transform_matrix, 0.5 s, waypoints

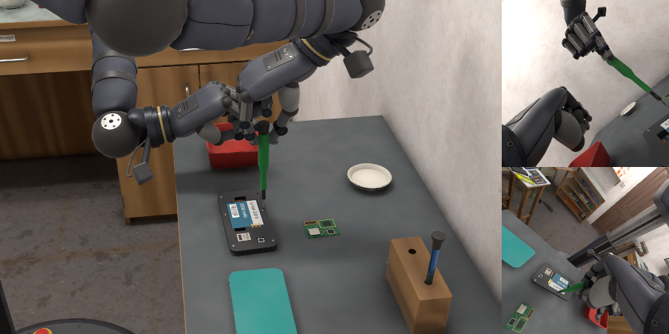R 471 -89 1019, -6 13 -99, -98 -22 3, 3, tips 15 34 124, 16 59 125, 6 45 63, -10 43 56, -22 42 50. L 455 31 962, 82 31 -49, -51 -1 -86, 0, tips 21 -44 80, 18 -48 125, 6 -43 74, -10 -40 67, -22 -39 60. Base. Camera 509 -868 1489, -6 83 -56, 100 7 -1
right matrix: 0.211 -0.975 -0.062 0.471 -0.967 -0.218 0.134 -0.089 -0.145 0.032 -0.989 1.019; gripper: 0.003; thumb: 0.015 0.034 0.124; index: 0.016 0.059 0.125; middle: 0.006 0.045 0.063; ring: -0.010 0.043 0.056; little: -0.022 0.042 0.050
left matrix: 0.272 -0.511 0.815 0.455 -0.951 -0.014 0.308 0.031 -0.147 -0.859 -0.490 0.962; gripper: 0.000; thumb: 0.021 -0.044 0.080; index: 0.018 -0.048 0.125; middle: 0.006 -0.043 0.074; ring: -0.010 -0.040 0.067; little: -0.022 -0.039 0.060
base: 0.000 0.000 0.000

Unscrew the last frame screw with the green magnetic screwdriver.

right matrix: -0.284 -0.959 0.011 0.470 -0.947 0.282 0.153 -0.090 -0.150 0.033 -0.988 1.023; gripper: 0.000; thumb: 0.018 0.052 0.118; index: 0.019 0.041 0.118; ring: -0.011 0.042 0.056
left matrix: 0.272 -0.512 0.815 0.455 -0.951 -0.014 0.308 0.031 -0.147 -0.859 -0.490 0.962; index: 0.017 -0.048 0.124; middle: 0.006 -0.043 0.075
